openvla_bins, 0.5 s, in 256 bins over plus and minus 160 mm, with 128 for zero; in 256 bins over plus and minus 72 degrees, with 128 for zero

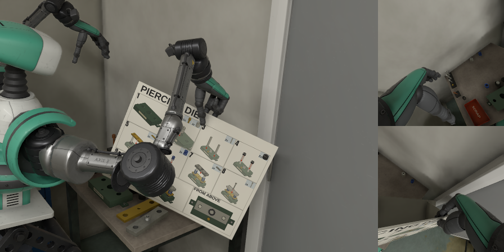R 42 -17 1298, -18 93 31, 78 -5 62, 0, tips 10 39 123, 22 45 124, 7 56 126, -10 43 56, -22 42 51. L -333 -233 1617, -4 91 42, -81 22 -55, 96, tips 15 12 123, 21 -106 124, 4 -106 125, -13 -107 122, -28 -104 102. Base. Camera 907, 4 -91 -42

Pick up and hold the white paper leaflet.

174 145 64 128 127 128 0 130 128 128 128 129 130 128 126 127 128 128 128 128 128 128 128 128 128 128 128 128 255 128 128 128 128 128 128 128 128 128 128 128 128 128 128 128 128 128 128
